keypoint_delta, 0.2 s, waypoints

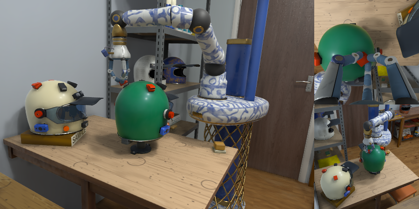R -155 105 963, 4 100 1, -47 1 88, 16, tips 0 -19 146, 8 6 142, -15 13 146. Base. Camera 429, 1 21 98, 100 -5 0

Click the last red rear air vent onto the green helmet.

R502500499489500514504499487t500509496i498498499m509488494 B500500500
